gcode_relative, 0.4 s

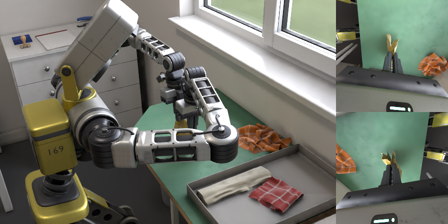R 387 -68 136, 0 12 -99, -100 -2 0, 4. L 385 20 137, 1 -13 -99, 100 2 0, 4. Base. Camera -156 -1078 875, 36 79 -50, 90 -44 -5

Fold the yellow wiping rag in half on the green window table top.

T1 G91 G1 X0.0 Y-0.2 Z9.6 A0.0 B0.0 C0.0 S0.0
T2 G91 G1 X0.0 Y-0.4 Z9.3 A0.0 B0.0 C0.0 S6.4
